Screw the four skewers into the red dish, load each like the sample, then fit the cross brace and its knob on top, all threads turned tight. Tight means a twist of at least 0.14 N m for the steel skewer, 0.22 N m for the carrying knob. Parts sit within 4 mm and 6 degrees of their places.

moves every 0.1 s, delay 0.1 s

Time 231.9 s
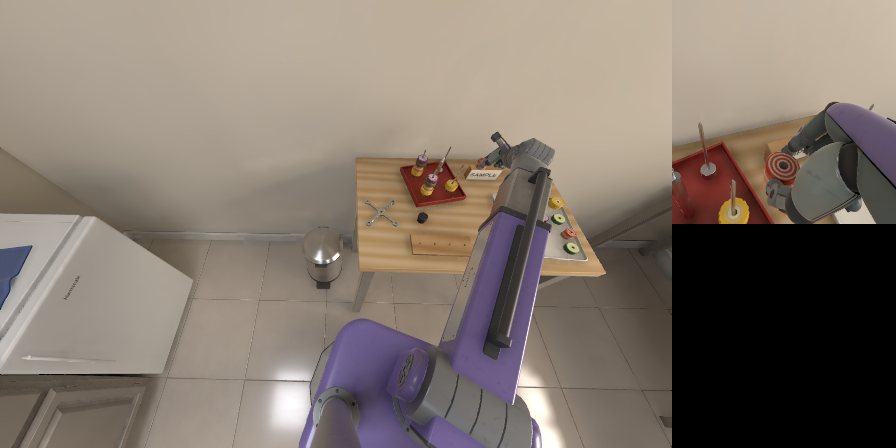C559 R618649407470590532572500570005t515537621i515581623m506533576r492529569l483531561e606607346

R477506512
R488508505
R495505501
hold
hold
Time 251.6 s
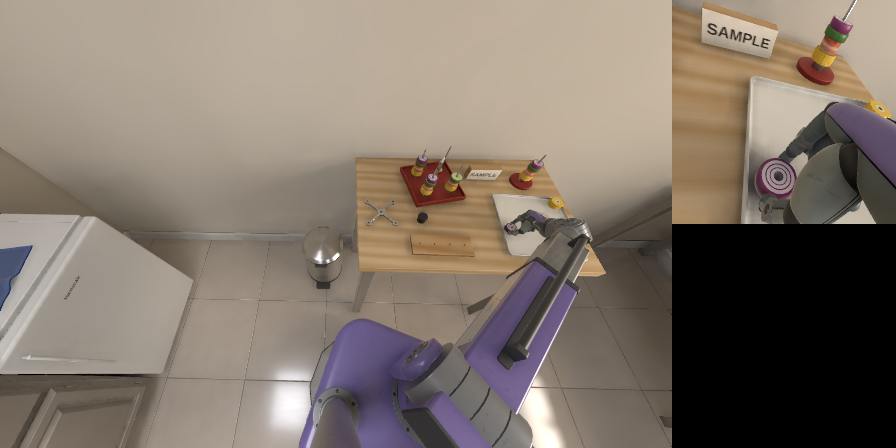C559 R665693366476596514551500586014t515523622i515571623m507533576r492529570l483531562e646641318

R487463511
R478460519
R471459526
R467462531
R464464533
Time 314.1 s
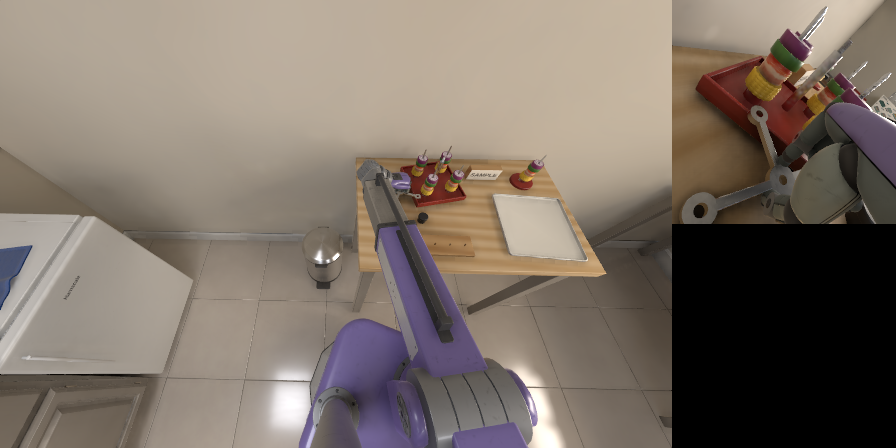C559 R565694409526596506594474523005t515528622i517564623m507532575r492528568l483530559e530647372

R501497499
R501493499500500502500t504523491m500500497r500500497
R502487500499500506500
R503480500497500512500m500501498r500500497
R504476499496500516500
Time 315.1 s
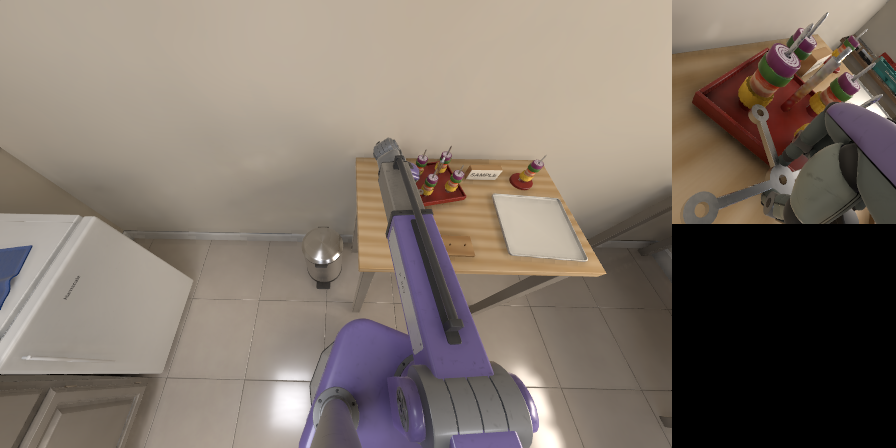C559 R565683409500600500597500524005t515528621i517564623m507532570r492528564l483531557e540630374

hold
R501489498
R501478498
R504465496500501500500t505522492
R507457494
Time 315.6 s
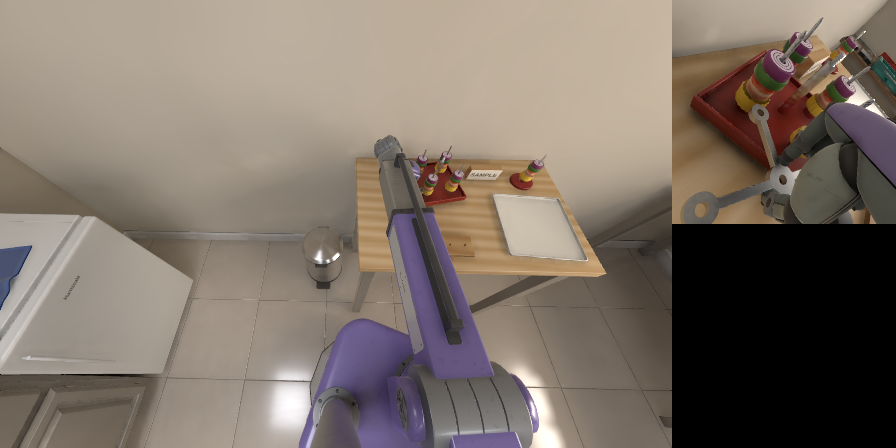C559 R565678409500600500597500524005t516528621i517564623m507532570r492528564l483531557e541624374

R513451491500502500500
R519451489499502500500
R528453491499503500500
R535459496499503500500
R541469506499503500500
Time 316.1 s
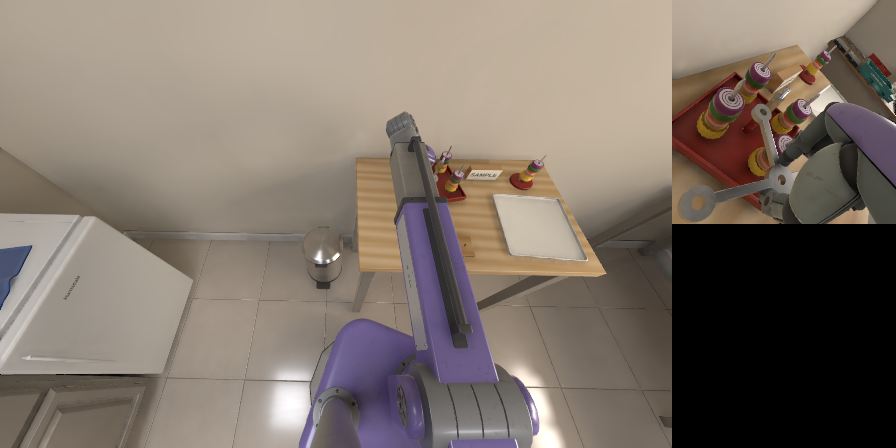C559 R576654405500600499598500520005t518528622i517564623m507532570r492528564l483531557e550605372

R544479516499503499500
R544489525499502499500
R541498530499502499500
R535506529
R527510525500502500500
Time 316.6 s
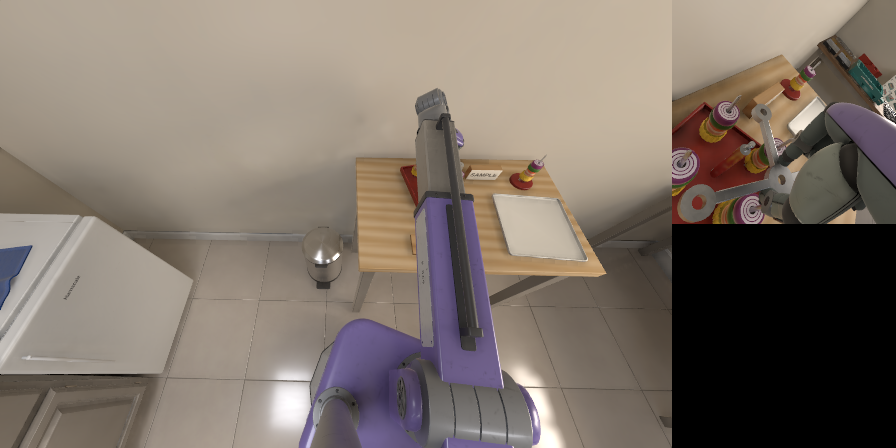C559 R596650417501600496599500516005t518528622i517564623m507532570r492528564l483531557e566601386

R517513516
R509513509
R503508502
hold
R500499498
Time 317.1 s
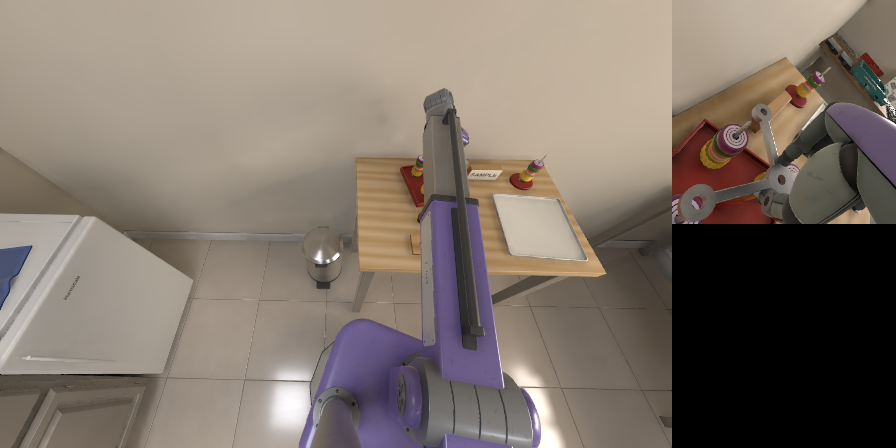C559 R601655422500600496599500515005t518528622i517564623m507532570r492528564l483531557e570606391

hold
hold
R501499499500499500500
R501502499499497499500
R501504499499495499500
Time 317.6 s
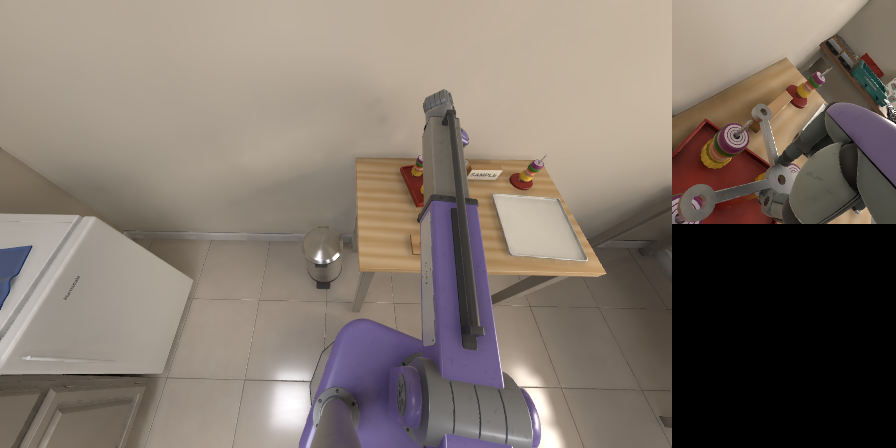C559 R601656422501600495599500517005t518528622i517564623m507532570r492528564l483531557e570606391

R501504498499495499500
R501504498
R501504498t502522492
R500505499
R500505499
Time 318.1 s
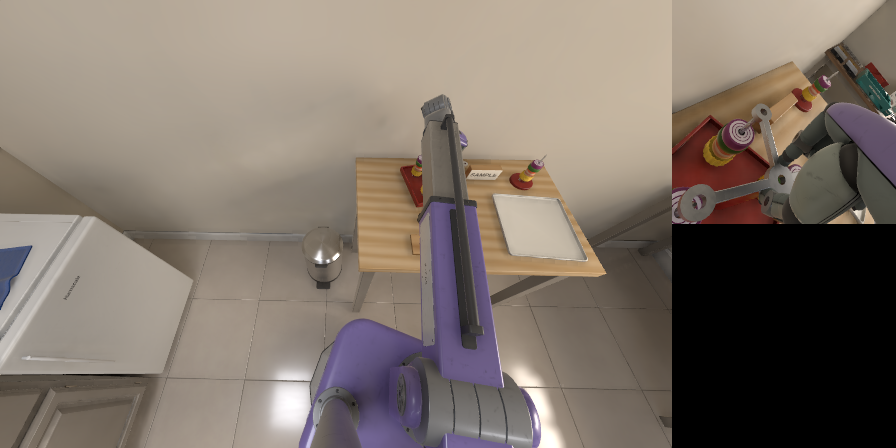C559 R601659422502600495598499521005t518528622i517564623m507532570r492528564l483531557e570609390

R500505499
R501504499
R501504499
R501504498
R500505498
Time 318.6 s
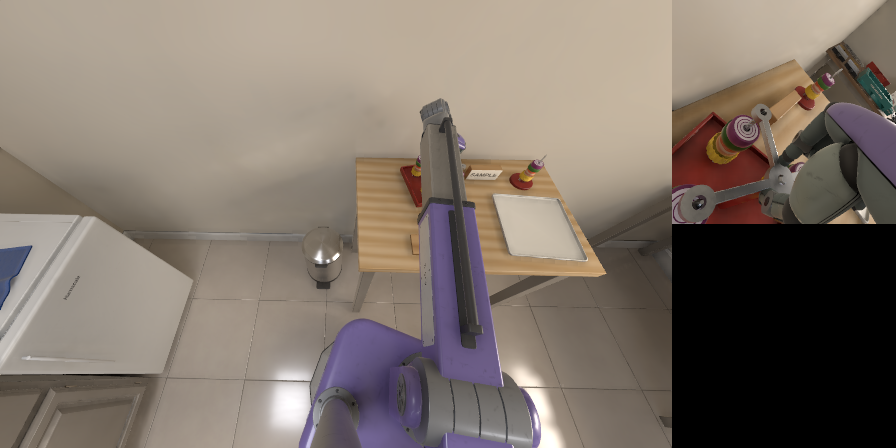C559 R601662422502600495598499521005t518528622i517564623m507532570r492528564l483531557e570612390

R500504498
R501504499
R501503499
hold
hold
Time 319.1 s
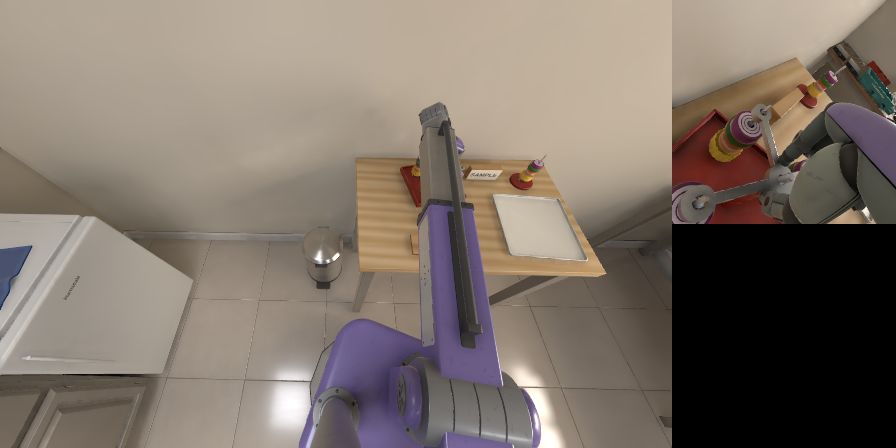C559 R601664422502600495598499521005t517528622i517564623m507532570r492528564l483531557e570614390

Rt501518494i501482495
Rt500507498i500493498r500500499
R501498498t501500500i501500500r500500501
Rt501499500i501500500r499500500
R501497499i501500500r500500499
R500496499t500499500i500501500r500500499
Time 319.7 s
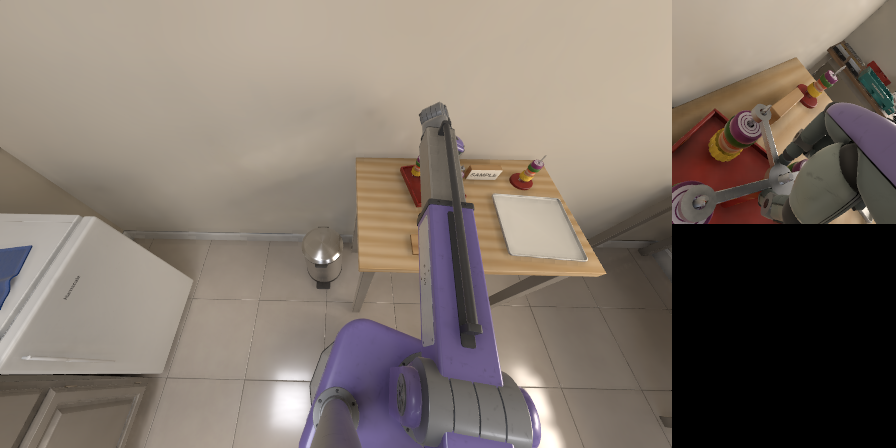C559 R601664422502600495598499521008t518526622i518566623m507532570r492528565l483531557e570614390

R500487499500499501500t500498500i500502500
R500477497t499493499i499507500m500501504r500500503l500500502
R498468492t499493500i499509500m500502509r500500505l500499506
R494468484t498495500i498507500m500502511r499502509l499501507
R488479470501500500500m500503510l500500507
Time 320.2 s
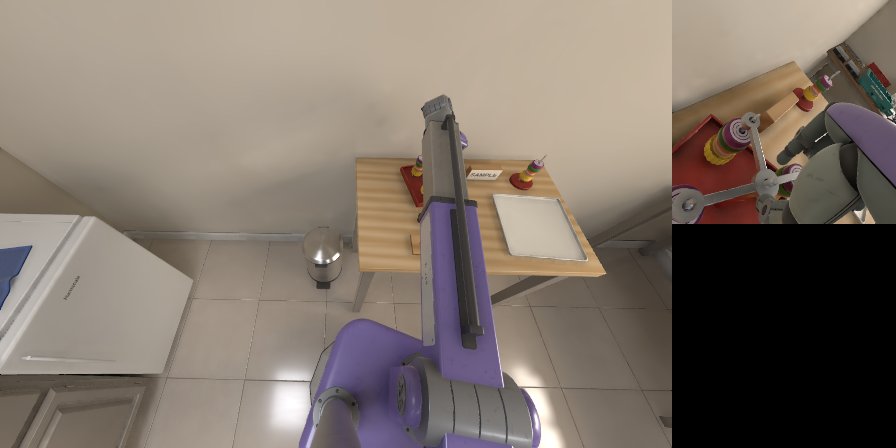C559 R600653420501600495598500522020t516519622i516575623m507534578r492529571l483530562e569604388

R484496457t499500500m499502507r500501503l500502508
R481513449501499500500m500501503r500501504
R481523448501499501500t499498500i499502500m500501503l500501505
R481530449502499501500t499496500i499504500m500501502
R482534452502499501500
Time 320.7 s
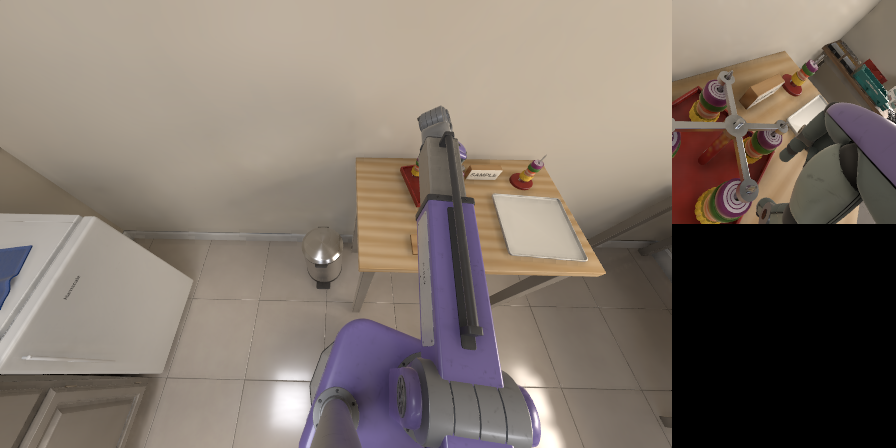C559 R592658400501600497597500523023t515518622i515577623m507536585r492531578l482532570e562610363

R483537455t500498500
R484539457501499501500i500501500
R486539464
R489536471
R494530483500499500500
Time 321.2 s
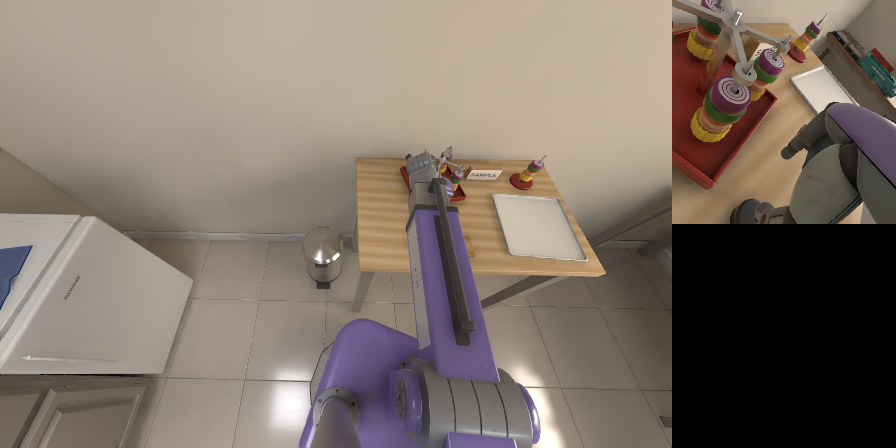C559 R583678379500600500597500524028t515515622i515580623m506536586r492531578l482532570e555625344

R498523491
R500513497
hold
hold
hold
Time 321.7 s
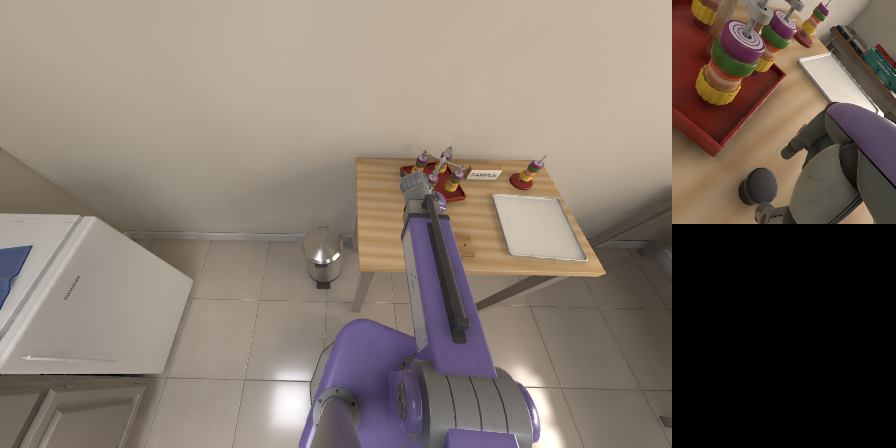C559 R582685377500600500597500525028t515515622i515580623m506536586r492531578l482532570e555631341

R500508499
R500516499t500501500i500498500
R500520499
R500517499t501506500i501493500m500499499r500500498l500500499
R500510499t500500501i500499500m500500501r500501500l500501501
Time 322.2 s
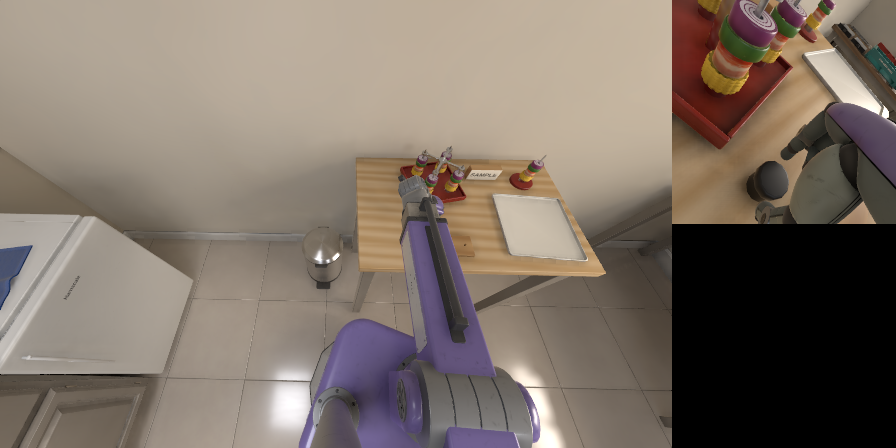C559 R582692376500600500597500525022t515518622i515576623m506536586r492531578l482532570e555636341

Rt500499500i500499500m500500501
R501500499t500505499i500493500m500500499r500500499l501500500
Rt500499500i500499500m500501500r500499500l500500501
Rt500502500i500497500
Rt500503501i500496500m500500501
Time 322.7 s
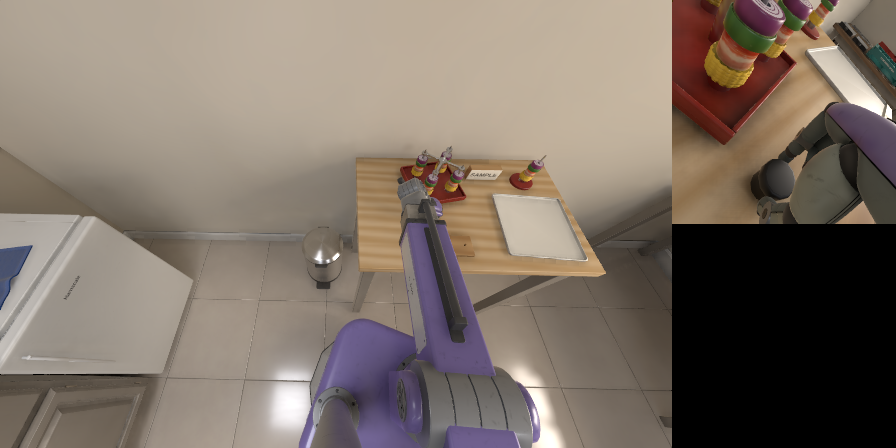C559 R582693376500600500597500525021t515518622i515573623m506537587r492531578l482532570e555637342

Rt500504500i500494500
Rt500505500i500494500r500500499
Rt500504499i500495499l501500500
Rt500512497i501488498m500499497r500499497l501500497
Rt501519495i502482496m500498496r500499496l502499496
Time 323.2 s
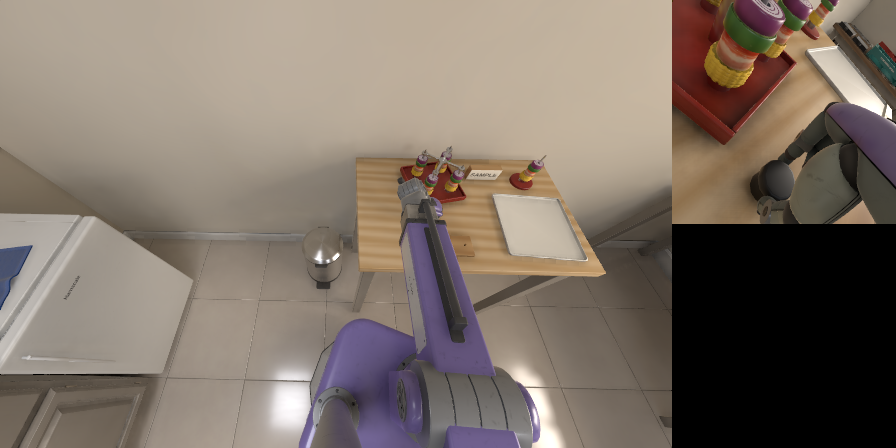C559 R582693376500600500597500525015t515521622i515569623m506536586r492531577l482532569e555637342

Rt502520494i503481496m500498496r500499496
Ri503481496m500498496r500499496l502499496
Rm500498496r500499496l502499496
Rt501518495i503480496m500498496r500499496l501499496
Rm500499496r500499496l501499496
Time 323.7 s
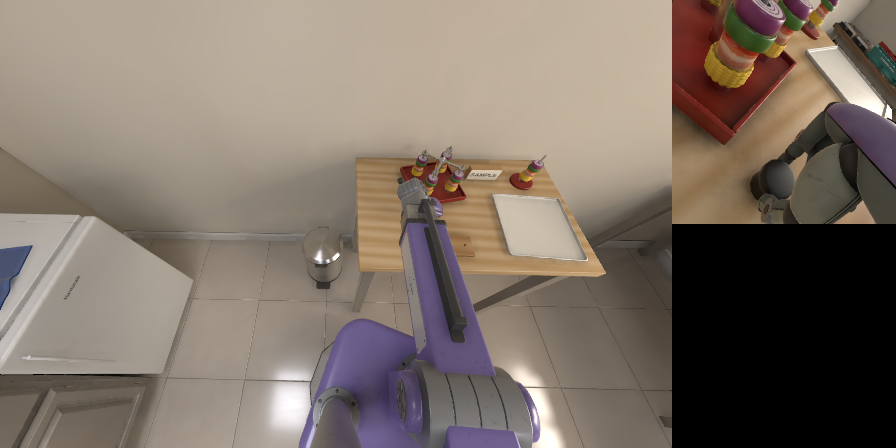C559 R582693376500600500597500525013t515523622i516569623m507533579r492529572l484530563e555637342

R501497499m500499496r500499496
R501490499m500499496r500499496l501500498
R501479500m500499496r500499496l500501498
R502466501
R504455504t502519495m500500497r500500496l500501499
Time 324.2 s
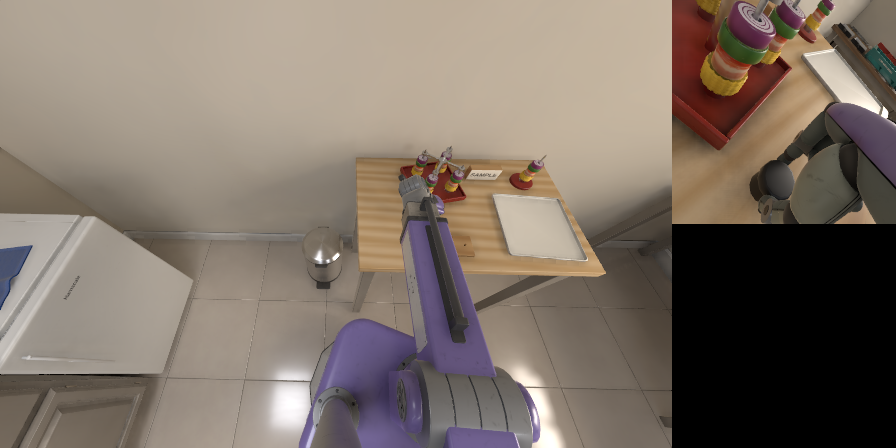C559 R582686377500600500597500525013t515522622i516568623m507532574r492528567l483530559e555631342

R507449509
R510448514m500500497l500501499
R513450521
R514453527
R516457534i502482496m500501498r500501498
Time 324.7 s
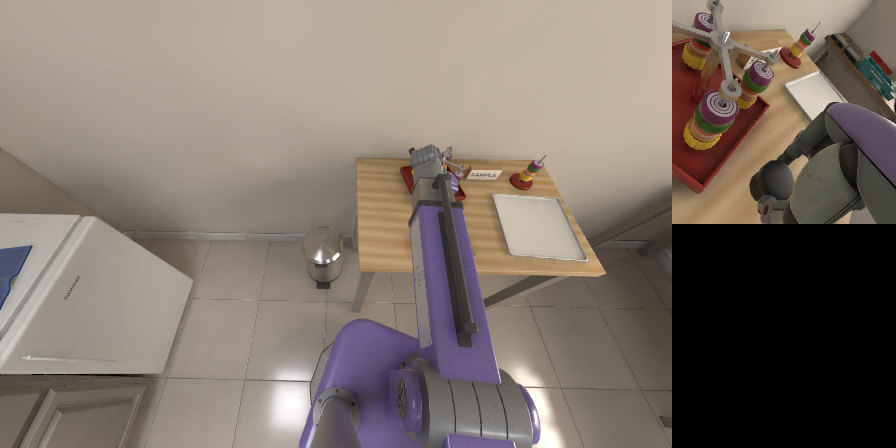C559 R588659387500600500597500525013t515522622i516568623m507532571r492528565l483531557e559612350

R517461538
R518466543
R518472545501500500500
R519479548
R519486548
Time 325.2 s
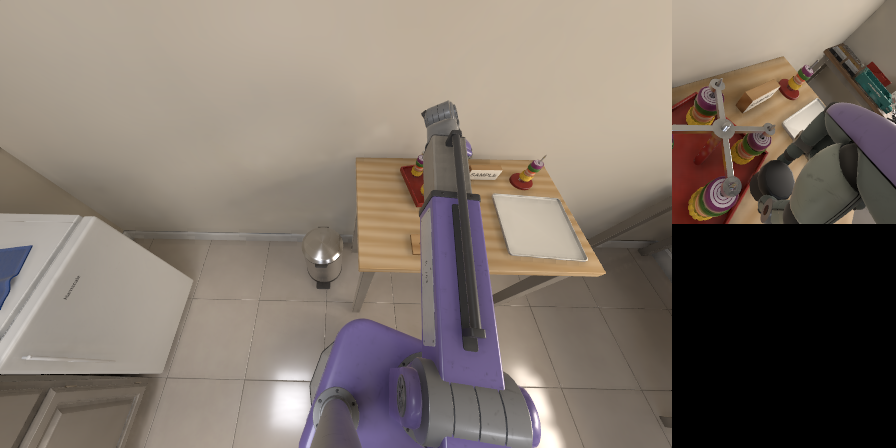C559 R595646406500600499597500525013t515522622i516568623m507533570r492529564l483531557e566599371

R517497543
R513507534
R508514520
R504515509
R502511501
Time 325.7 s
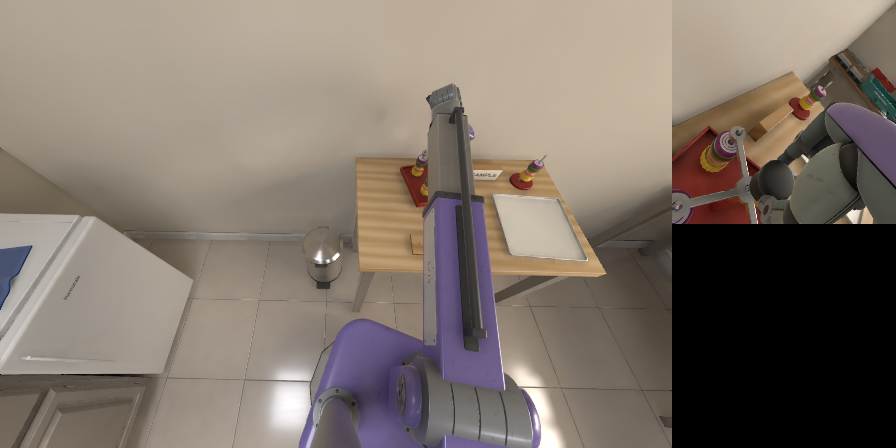C559 R601649421500600500597500525013t515522622i516568623m507533570r492529564l483531557e571601386

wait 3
R500498499
hold
R500498499
R500498499
hold
hold
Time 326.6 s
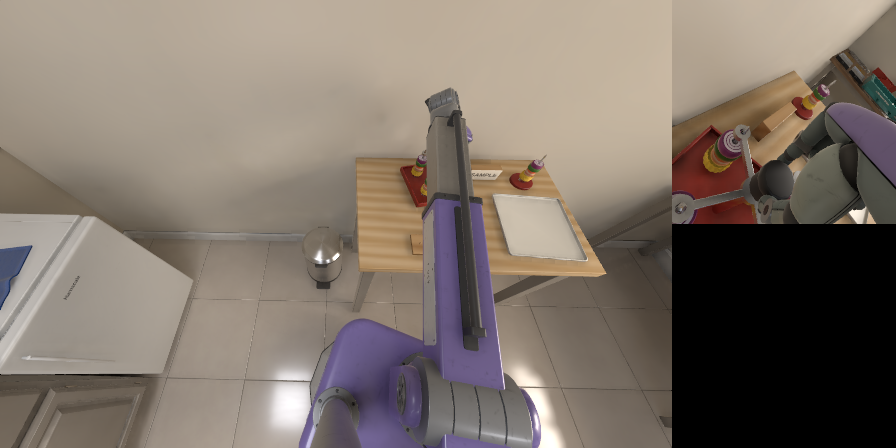C559 R601651422500600500597500525013t515522622i516568623m507533570r492529564l483531557e571602386

hold
R502499498
R502501498
R502503498
R501504498
R501504498t503519495
R500504499
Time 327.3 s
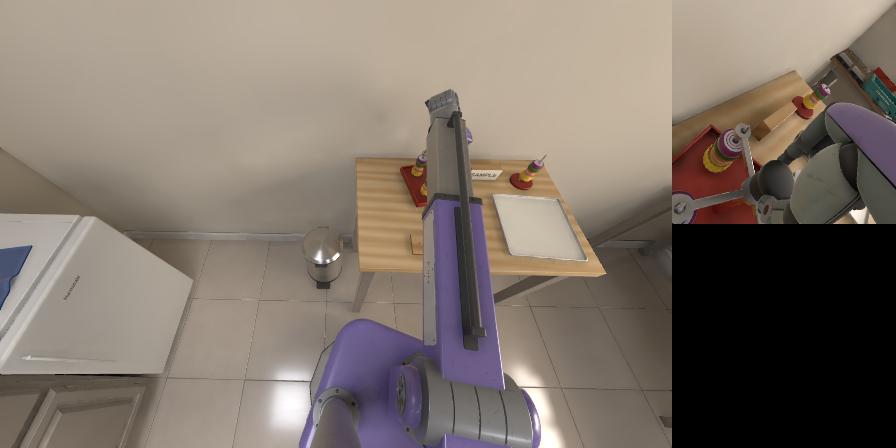C559 R601652421500600500597500525013t516522622i516568623m507533570r492529564l483531557e571604386

R500504499
R500504499
R501504498
R501503498
hold
